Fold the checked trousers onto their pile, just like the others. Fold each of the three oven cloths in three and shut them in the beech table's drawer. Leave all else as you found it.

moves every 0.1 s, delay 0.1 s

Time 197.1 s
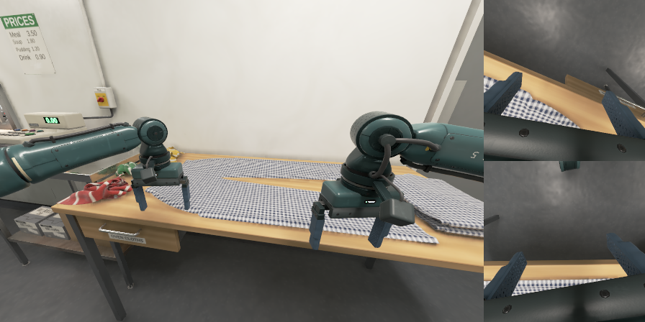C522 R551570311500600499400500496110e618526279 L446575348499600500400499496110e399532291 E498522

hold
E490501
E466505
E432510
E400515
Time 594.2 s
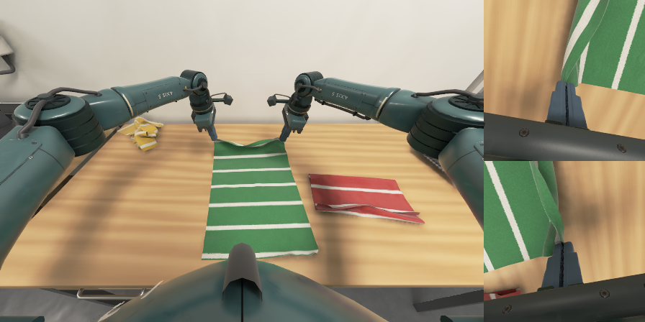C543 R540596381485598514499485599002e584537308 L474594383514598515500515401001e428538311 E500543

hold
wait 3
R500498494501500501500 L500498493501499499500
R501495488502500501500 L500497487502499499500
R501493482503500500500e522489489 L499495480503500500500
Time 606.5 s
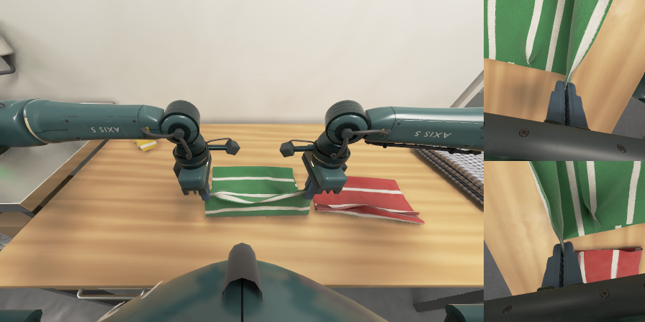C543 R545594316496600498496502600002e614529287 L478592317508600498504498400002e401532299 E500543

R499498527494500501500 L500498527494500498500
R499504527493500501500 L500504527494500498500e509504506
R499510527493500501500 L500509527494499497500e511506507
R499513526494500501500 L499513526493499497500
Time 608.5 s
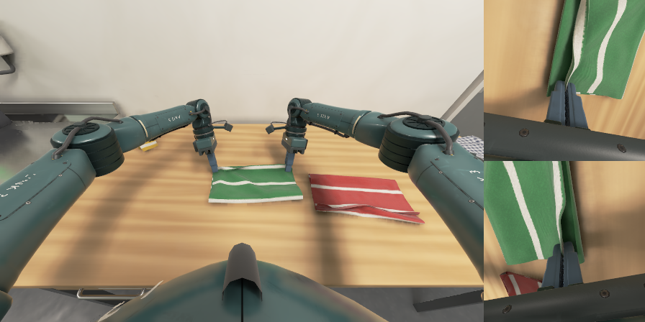C543 R543613356492593463497537593002e577546310 L476612357521591464504463407002e431550311 E500543

R500497504504501501500 L500497504505500501500
R500497506506500501500 L500497506506500501500
R500499508507500500500 L500499507507500500500
R500499510509500500500 L500500509509500500500
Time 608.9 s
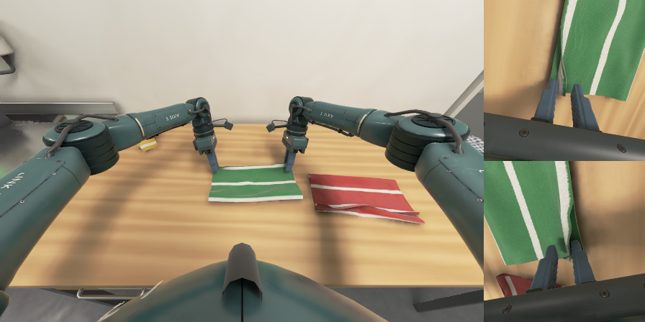C543 R543612358491595469497531595020e579545309 L476611359520593471504469405020e429549310 E500543

R500499511510500500500 L499500510509500500500
R500499512510500500500 L499499512509500500500
R500499512509500501500 L500499513510500500500
R500495513510500501500 L500496513510500501500
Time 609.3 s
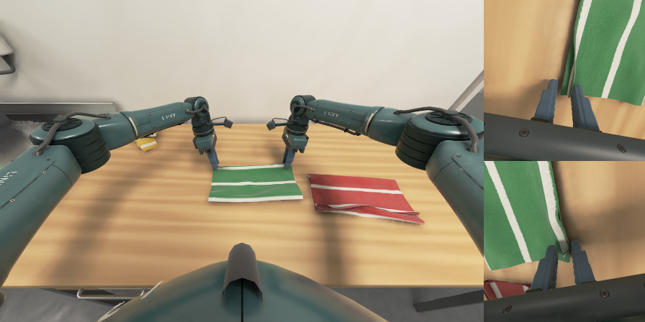C543 R543612363491598483496517598020e583543308 L476611364520597484504483402020e426547310 E500543

R500492512510500501500 L500492512510500501500
R500493508507500500500 L501493507
L500497502502500500500
R500500500
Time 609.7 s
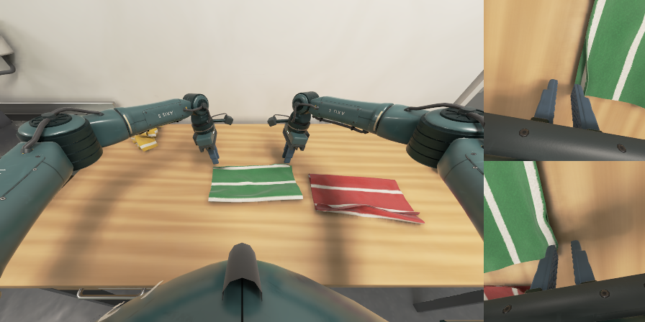C543 R543609367490599494496506600020e586541307 L476608367519598494504494400020e423545309 E500543

hold
hold
R497492502503501500515 L495492503504500500515
R494483504507501500500 L489484507508501501500
R489473506512502500500e510481495 L483474510512502503500
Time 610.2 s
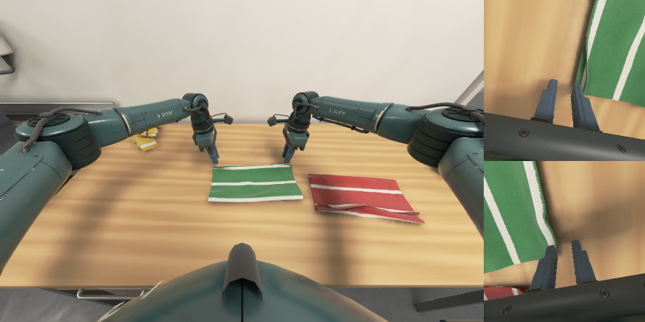C543 R543609367490599495497504600026e587540307 L475607368519598497504496400025e422544309 E500543

R486469507515503500500e510476494 L479470511515501504500
R482471506513505502500 L477470510513496504500
R478475505510506503500 L476473509508490503500
R474476505508507503500 L476473509506486503500
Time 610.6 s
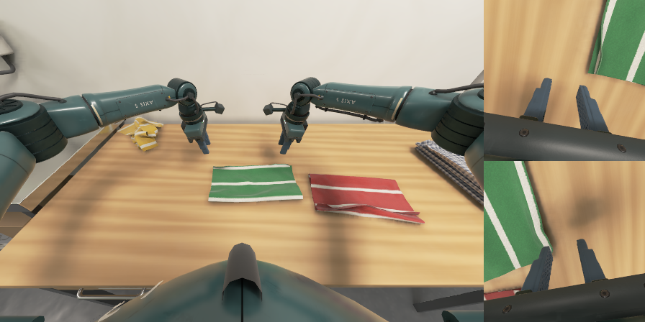C543 R537597370490598514502486599035e590532305 L467595372514598515504515401035e412537306 E500543

R471478504507508504500 L475476508505485503500e489481492
R467480503507508504500 L475478507505484503500e490482492
R465483503507508504500 L475479507505484502500e491488494
R470488502505507503500 L480485505503487502500
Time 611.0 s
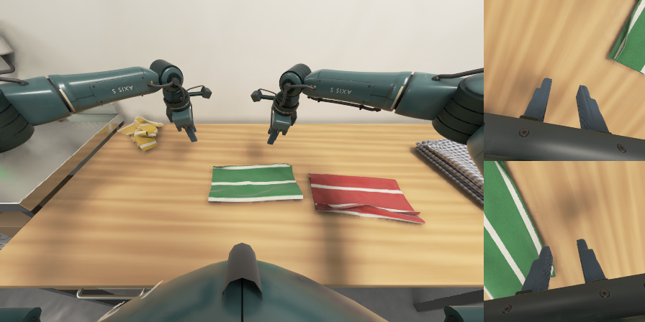C543 R525587372487595527514475596035e586527306 L457584375506596526525524406035e407529302 E500543

R479493501504505502500 L486490503502491502500
R489497501 L493496501501496501500
hold
L500500501
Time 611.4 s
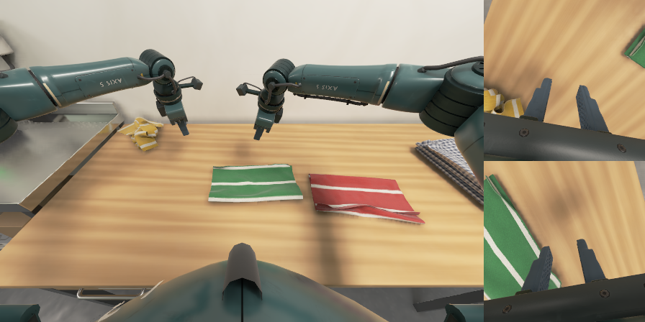C543 R515583372486593534522469593035e581525307 L450580377500595530537528411035e405527301 E500543

hold
hold
hold
B500501500
B500504500
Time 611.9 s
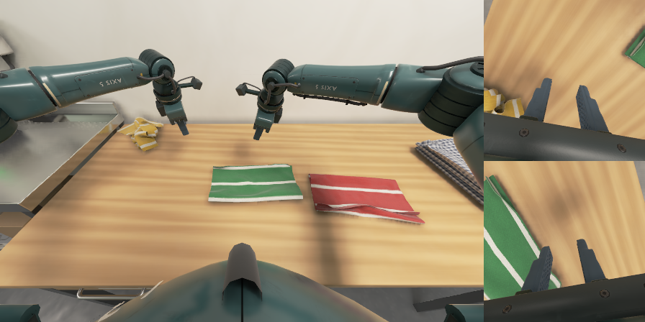C543 R515584372486593534522469593035e581525307 L450580377500595530537528411035e405527301 E500543

B501508500
B501512500
B501516500
B502520501
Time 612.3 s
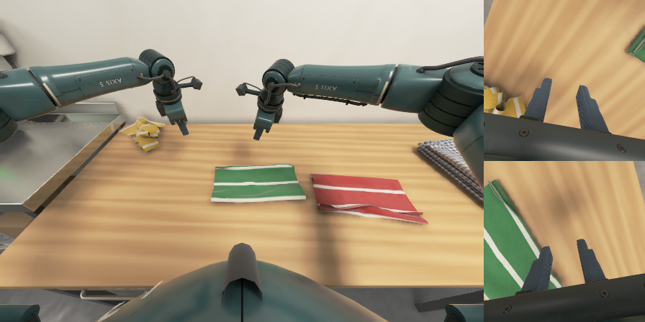C543 R515584372486593534522470593035e581525307 L450580377500595530537528411035e405527301 E500543

B502524501
B502527501
B502530500
B503533500
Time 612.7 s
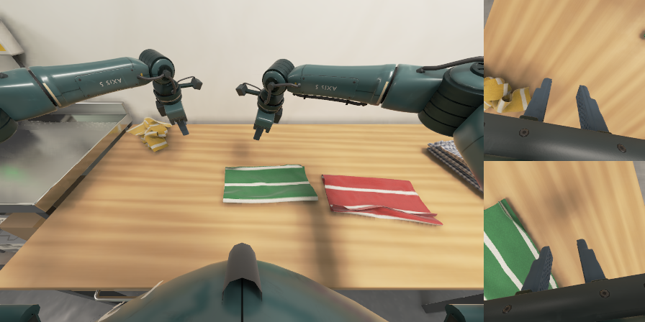C543 R515584372486593534522470593035e581525307 L450580377500596530537527411035e405527301 E500543

B503535500
B503537501
B503537501
B503538501
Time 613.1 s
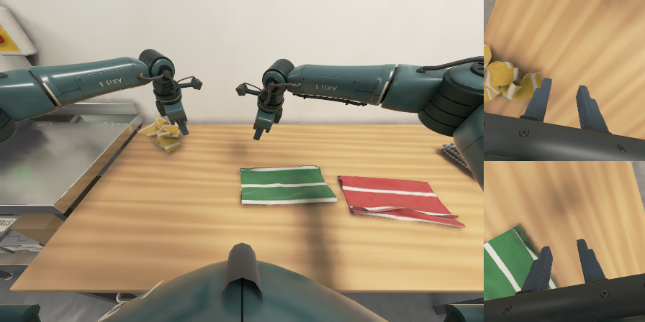C543 R515584372486593534522470593035e581525307 L450580377500596530537527411035e405527301 E500543

B503538501
B503538501
B504538501
B503537500
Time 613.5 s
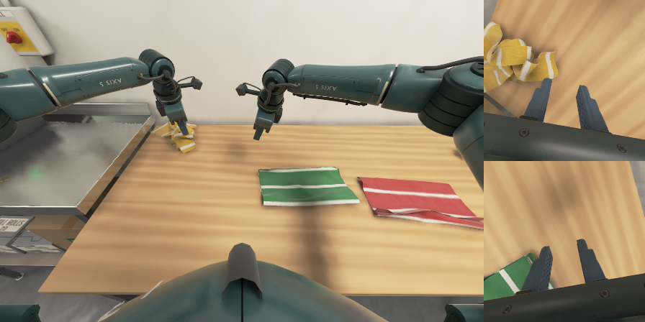C543 R515584372486593534522470593035e581525307 L450580377500595530537528411035e405527301 E500543

B503536500
B503534501
B503531501
B502528500
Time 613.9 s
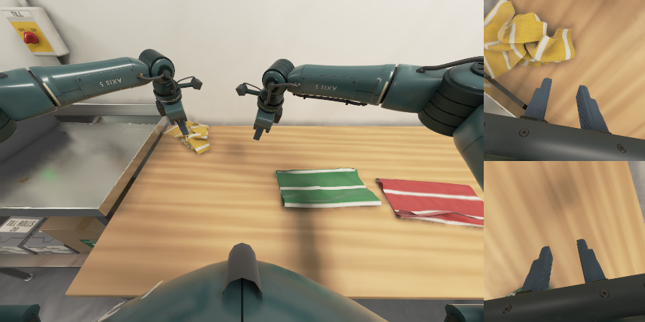C543 R515584372486593534522469593035e581525307 L450580377500595530537528411035e405527301 E500543

B502525500
B502522501
B502518501
B501514500
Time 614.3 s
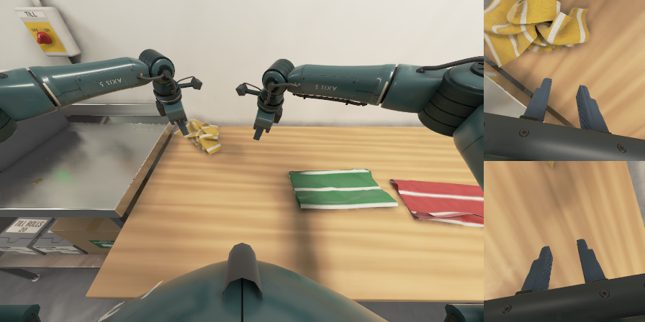C543 R515584372486593534522469593035e581525307 L450580377500595530537528411035e405527301 E500543

B500510500
B500506500
hold
hold
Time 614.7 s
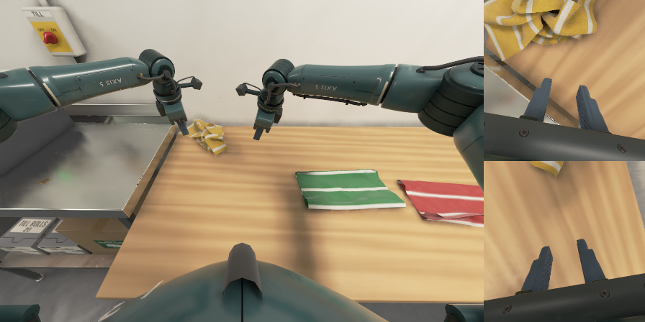C543 R515584372486593534522469593035e581525307 L450580377500595530537527411035e405527301 E500543

hold
hold
hold
R498500501501497498507 L499500499500501500500
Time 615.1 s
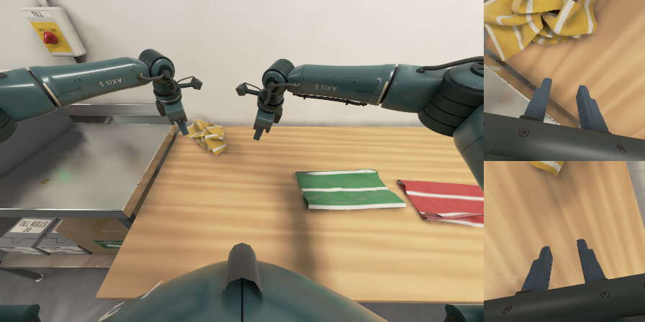C543 R515584372486593534522470593035e581525307 L450580377500595530537527411035e405527301 E500543

R495501502502493496500 L498500498499502500500
R492501503504490495500 L496501497498503501500
R490502504505487494500 L496502496498503501500
R490503504505486493500 L496502495498504501500
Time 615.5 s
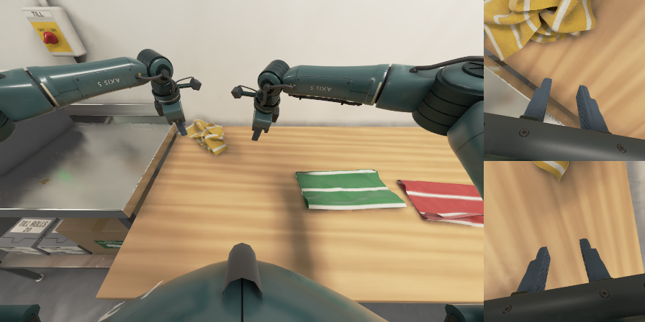C543 R513584373488592536509465593042e579525308 L449580376500596528533526410035e405527300 E500543

R489503504505486492500 L496501494498504501500
R489503504505486493500 L496501494498504501500
R490504504505486493500 L496501495498504501500
R490505504505486493500 L496501495498504501500
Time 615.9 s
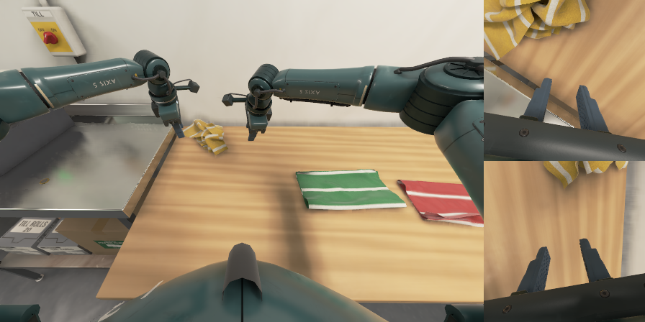C543 R508585375489591540485458590042e574525309 L447581374501597525528524407035e403527299 E500543

R489505504505487493500 L496502494498504501500
R489504504505487493500 L496502494498504501500
R490504504505486492500 L496502494498504501500
R489505504505486492500 L497502494498504501500
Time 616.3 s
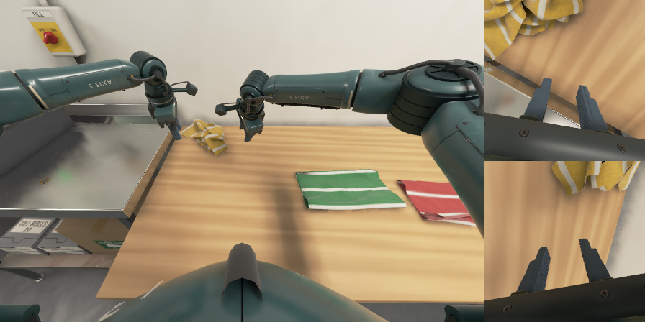C543 R504587377491589545463455581042e570526310 L446581371501597523522522405035e402528298 E500543

R489506504505486493500 L497502494498504501500
R489506504504487492500 L497502494498503501500
R491506504504488491500 L497502493498503501500
R490507503504489490500 L497502493498504501500
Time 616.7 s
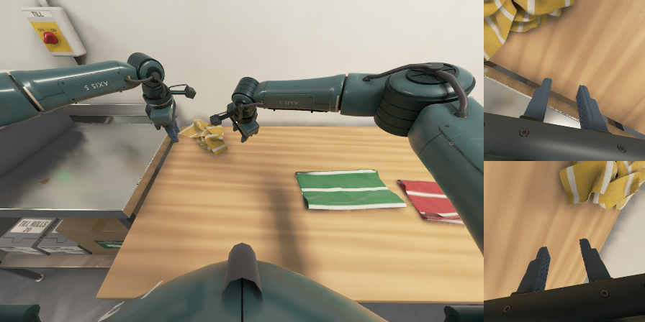C543 R499590379492587549442456569042e565527311 L444582369500598520516519403035e400528298 E500543

R491508503505489489500 L497502493497504501500
R490508503505489488500 L498503493497504500500
R490508504504489488500 L498503493498504500500
R490509504504490488500 L498503493498504500500
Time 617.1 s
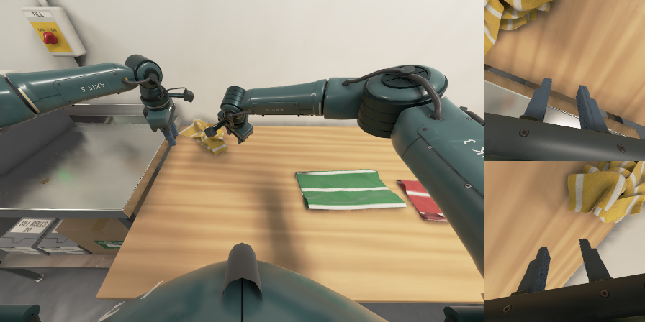C543 R495593380498584554425463555042e558528311 L443583366501599516510516402035e399528297 E500543

R491510504504490488500 L498503492498503501500
R491511504504489489500 L498503492498503501500
R490511504504489489500 L498503492498504501500
R490511503505490489500 L498503492497504500500
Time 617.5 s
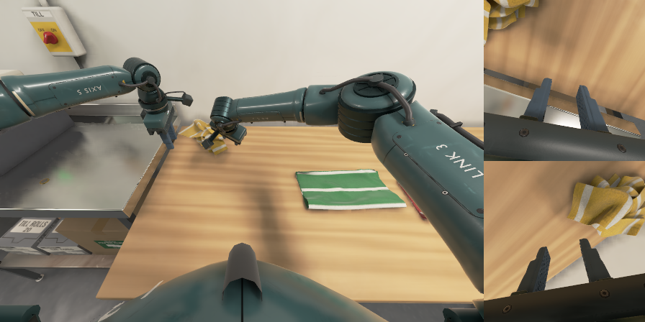C543 R491597382503581558412474540042e550530311 L443584362500599514505514401035e397529296 E500543

R490511503505490488500 L498503492497504500500
R492509503503492491500 L499503493
R495506502502494494500 L500502495499502501500
R498503501
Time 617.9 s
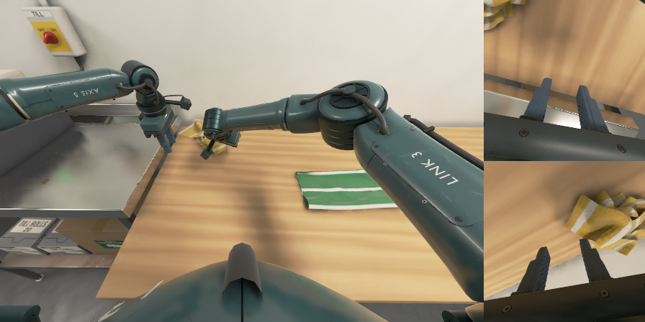C543 R487602383507577563405486527042e543533310 L442586359500599510500510401035e396529295 E500543

R500501501501499499500
hold
hold
hold
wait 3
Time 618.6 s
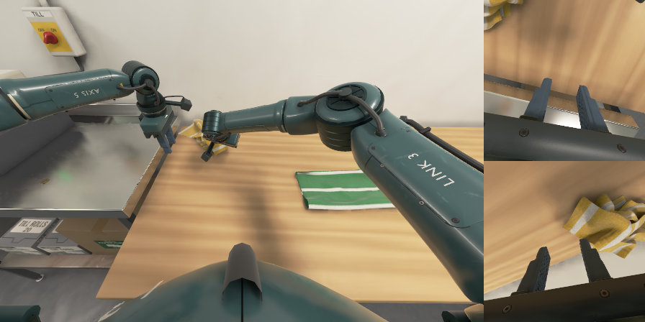C543 R487602384507576564404488525042e542533310 L442586359500599510499510401035e396529295 E500543

R501500500
hold
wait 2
R498502502499499499503
R496504505499499498500
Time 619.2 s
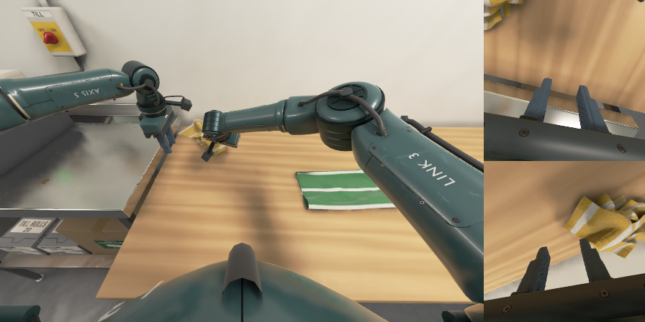C543 R487602384507576564404488525042e543533310 L442586359500599510499510401035e396529295 E500543

R495506507499498497500
R495508508500497496500
R495510508500497495500
R495511508499497495500
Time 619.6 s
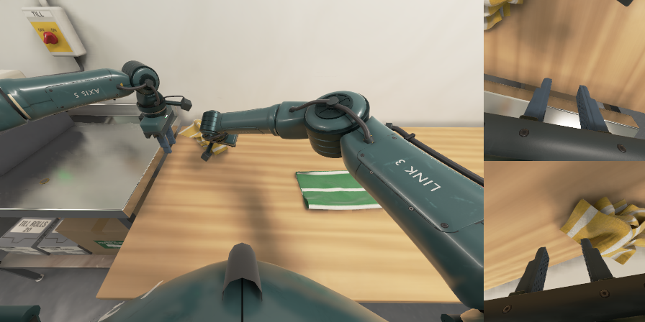C543 R486604386508577564403492522045e538537309 L442586359500599510499510401035e396529295 E500543

R496511507499497496500
R497511506500498498500
R498512505500499498500
R499513504500499498500
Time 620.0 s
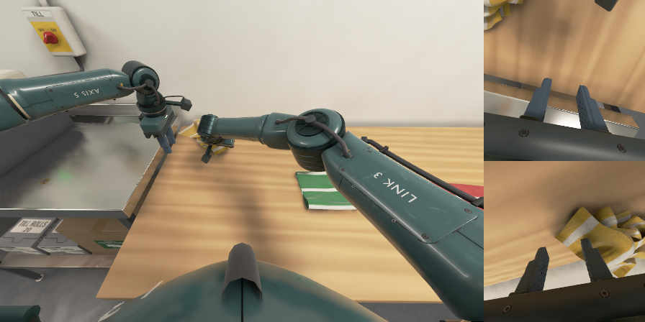C543 R484609390510577563402498518045e532543307 L442586359500599510499510401035e396529295 E500543

R500511503500499499500e495514497
R500508502500499499500
hold
hold
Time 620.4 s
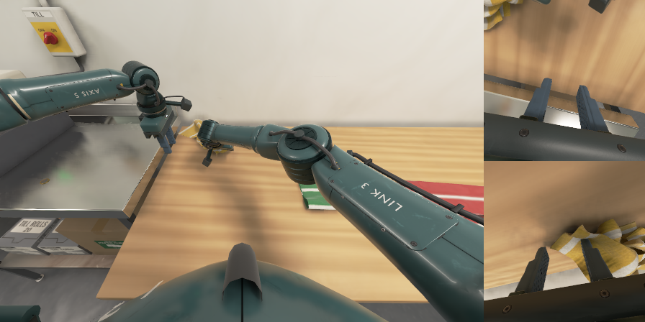C543 R484614391511577563401500517045e529549306 L442586359500599510499510401035e396529295 E500543

hold
hold
R500502502500500501500
R501504504
hold
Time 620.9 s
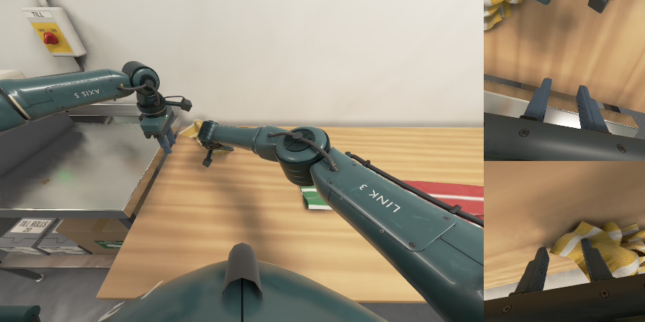C543 R484614391510577563401500517045e528550306 L442586359500599510499510401035e396529295 E500543

hold
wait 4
R500503500
R500503500500500500497
hold
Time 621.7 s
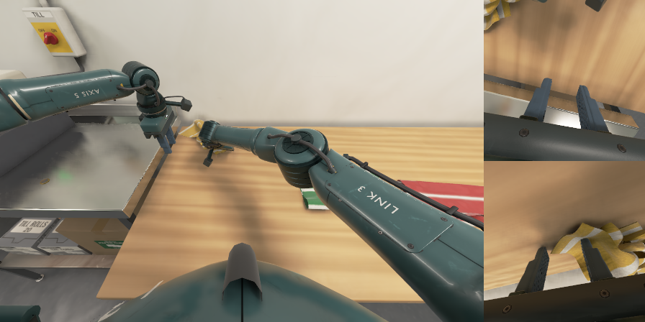C543 R484614392510576564401499516045e528551305 L442586359500599510499510401035e396529295 E500543

R499502500499500499494
R499503500
R498503499500500500495
R498503499500500500500
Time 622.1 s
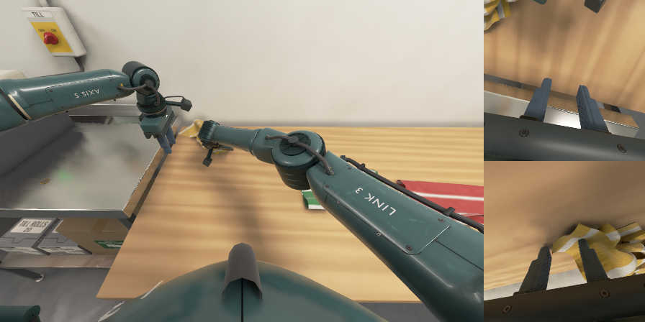C543 R483614392510577564401500516038e526551305 L442586359500599510499510401035e396529295 E500543

R499503500499500499497
R498503500
R498503500500500500496
R498503500500500500500
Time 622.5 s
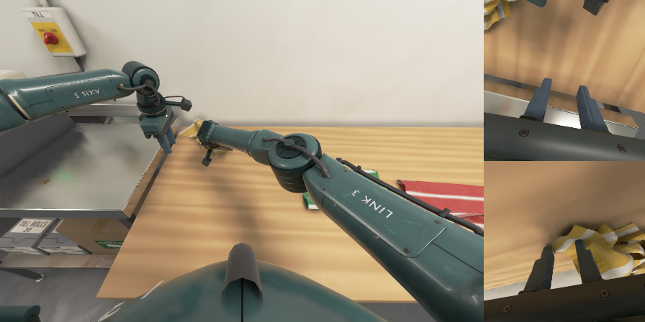C543 R482614393510576564401500516030e525552304 L442586359500599510499510401035e396529295 E500543

R499502499499500500497
R498503499
R498503500499500500496
hold
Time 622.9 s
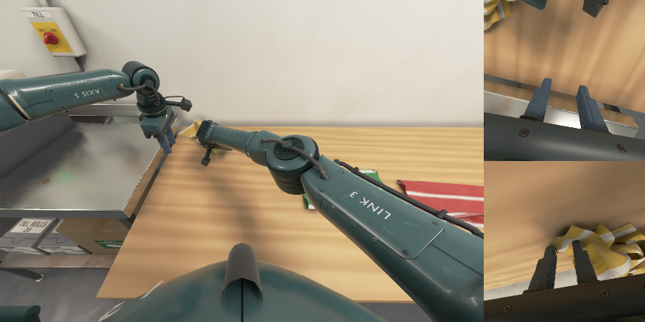C543 R481614393510576564401499516023e524552303 L442586359500599510499510401035e396529295 E500543

R498503499500500499496
hold
R499503499499500500492
R499503498499500500492
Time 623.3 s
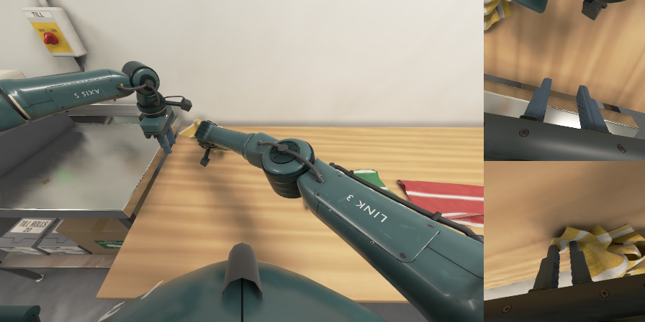C543 R481614393510576564401500516015e522553302 L442586359500599510499510401035e396529295 E500543

R500503499
R500503499499500500495
hold
hold
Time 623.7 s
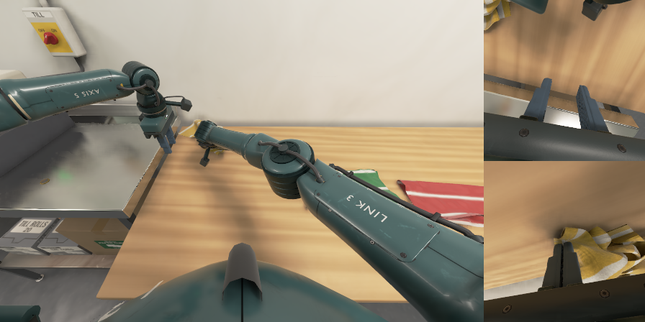C543 R480614392510576564401499516000e522554302 L442586359500599510499510401035e396529295 E500543

Re502517497
hold
R502500501500501500540e500497500
R504497500
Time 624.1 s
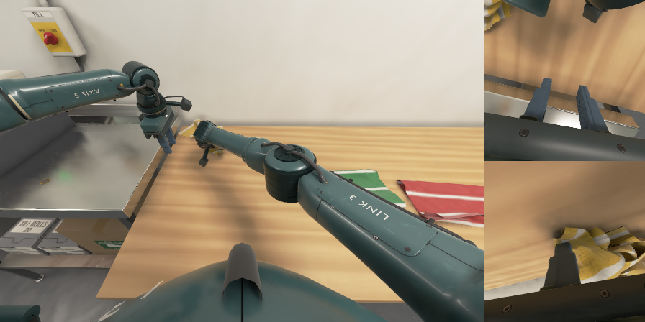C543 R479614392509577564401499515000e522557301 L442586359500599510499510401035e396529295 E500543

R505494499500501499500
R508490496 L500500500
R505487491
R507485490
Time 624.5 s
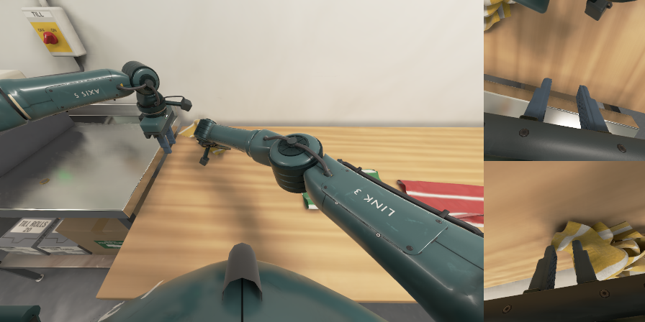C543 R481612391511577563401500516027e526551305 L442586359500599510499510401035e396529295 E500543

R506487489
R505490491
R504494493
R502497496
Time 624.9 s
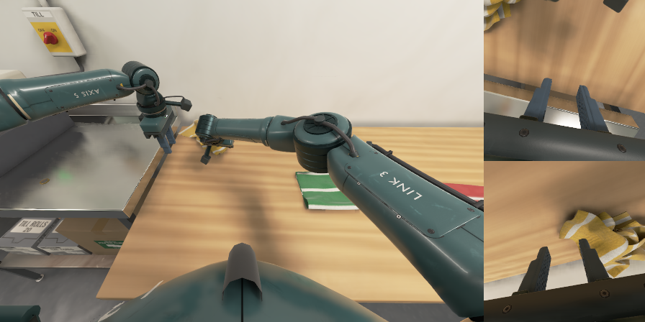C543 R484607387511577563401500516040e536544309 L442586359500599510499510401035e396529295 E500543

hold
R500500500
hold
R500500501500500501497
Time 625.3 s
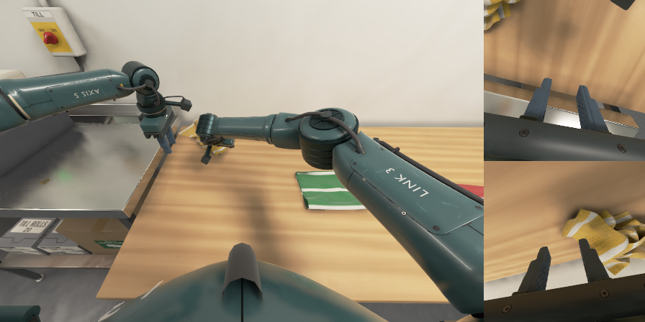C543 R485606386511577563401500517040e537543309 L442586359500599510499510401035e396529295 E500543

R501502504500499503500
R502504508501498506500
R502507511501496510500
R500509511501495512500
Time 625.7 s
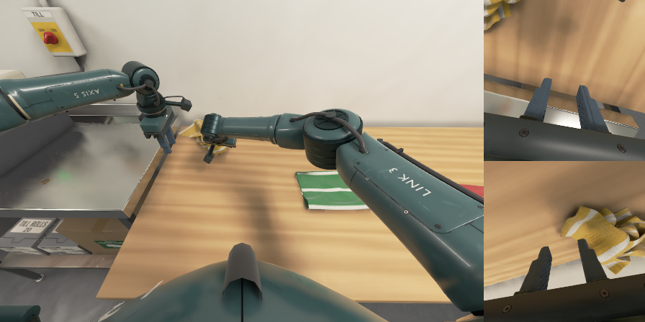C543 R485607388505577564401494515037e539543310 L442586359500599510499510401035e396529295 E500543

R500512510501496510500
R498514507500498506500
R498512504499499503500
R498509502
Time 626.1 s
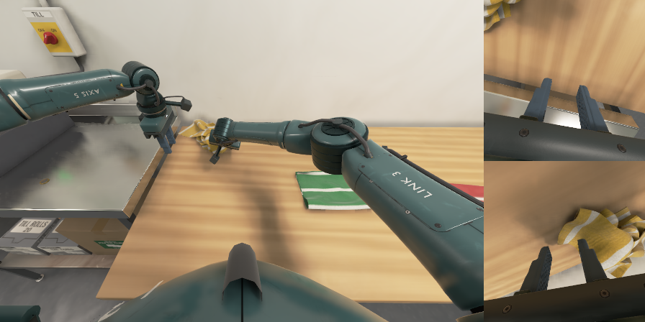C543 R485612391492576564402482510037e544548311 L442586359500599510499510401035e396529295 E500543

R499505501500500501500
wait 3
R501501500
R501502500
hold
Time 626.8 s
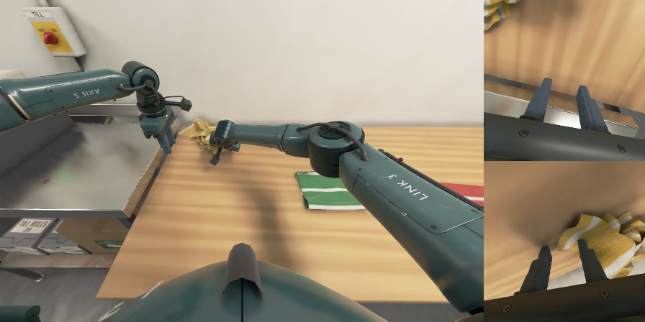C543 R484614392491576564402480510037e543549310 L442586359500599510499510401035e396529295 E500543

R500503501
hold
R500503501500500500497
hold
R499503501499499501497
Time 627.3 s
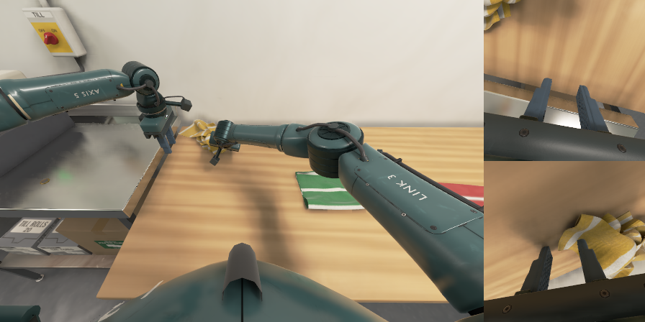C543 R484614392491576564402481510034e543549310 L442586359500599510499510401035e396529295 E500543

R498503501
R497502501500500500497
R496502501
R496502501500500501496
